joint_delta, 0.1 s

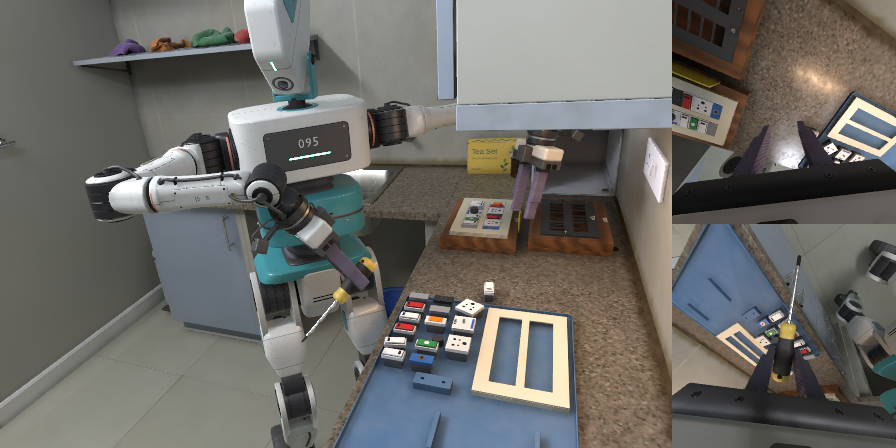R joints 94 36 -90 102 108 -62 -38, 451 0 198, 0 54 -84, -98 -16 -11, 33. L joints 102 106 -91 109 103 -100 -89, 279 490 177, 0 -22 -97, 100 -8 2, 50. Torso joints 383. Base. Camera 1238 -209 666, -90 21 -39, 27 96 -11

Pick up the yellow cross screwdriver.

R481565523571522551579468 L486454514539569534731500 B500500500
